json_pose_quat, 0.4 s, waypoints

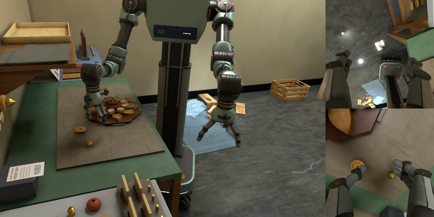R 512 -317 101, -1 0 -100, 50 87 0, 61, tips 0 -40 146, 12 39 146, -12 38 146. L 656 237 160, 0 0 -100, 0 -100 0, 126, tips 0 75 145, 12 -74 147, -12 -74 147. Base. Camera 1501 94 720, -88 -9 -47, -13 99 5
{"right": {"position": [0.512, -0.317, 0.101], "rotation": [0.003, -0.259, -0.966, 0.001], "gripper": 0.061, "thumb": [0.000, -0.040, 0.146], "index": [0.012, 0.039, 0.146], "middle": [-0.012, 0.038, 0.146]}, "left": {"position": [0.656, 0.237, 0.160], "rotation": [0.000, -1.000, 0.000, 0.001], "gripper": 0.126, "thumb": [0.000, 0.075, 0.145], "index": [0.012, -0.074, 0.147], "middle": [-0.012, -0.074, 0.147]}, "base": [0.000, 0.000, 0.000]}

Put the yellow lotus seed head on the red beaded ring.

{"right": {"position": [0.498, -0.401, 0.047], "rotation": [0.001, -0.291, -0.957, 0.001], "gripper": 0.062, "thumb": [0.000, -0.041, 0.146], "index": [0.012, 0.038, 0.146]}, "left": {"position": [0.656, 0.236, 0.161], "rotation": [0.001, -1.000, 0.000, 0.000]}}
